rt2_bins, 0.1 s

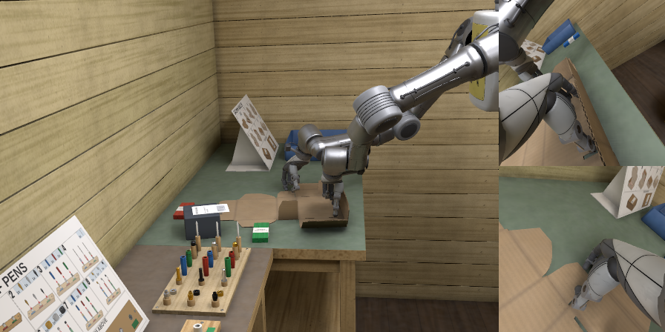R 728 -210 9, 7 28 -96, 52 -83 -21, 23, tips 15 24 122, 17 79 124, 7 47 80, -11 44 71. L 554 -28 15, 1 -2 -100, -14 99 -2, 68, tips 9 8 133, 16 -106 136, 6 -47 80, -11 -43 72. Base. Camera 499 1900 720, 17 -95 -27, -99 -16 -5

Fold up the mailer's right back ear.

0 128 128 129 137 130 128 201 128 128 128 128 128 128 128 128 128 128 128 128 128 128 128 128 128 128 125 128 128 128 128 128 128 128 128 128 128 128 128 128 128 128
